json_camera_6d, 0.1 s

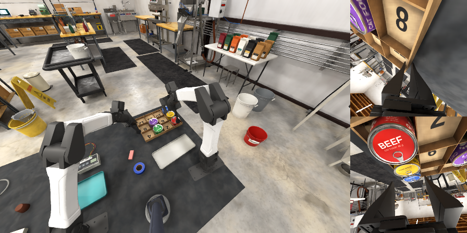R -34 -39 845, -30 16 94, -88 34 -33, 75. L -281 48 832, 9 5 99, -73 68 3, 16. Camera 647, 0 -70 -72
{"right": {"position": [-0.034, -0.039, 0.845], "rotation": [0.377, 0.926, -0.035, -0.877, 0.345, -0.334], "gripper": 0.075}, "left": {"position": [-0.281, 0.048, 0.832], "rotation": [0.674, 0.731, -0.105, -0.732, 0.680, 0.033], "gripper": 0.016}}

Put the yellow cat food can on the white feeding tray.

{"right": {"position": [-0.033, -0.034, 0.850], "rotation": [0.375, 0.927, -0.032, -0.878, 0.344, -0.332], "gripper": 0.075}, "left": {"position": [-0.281, 0.049, 0.832], "rotation": [0.674, 0.731, -0.105, -0.733, 0.680, 0.033], "gripper": 0.013}}
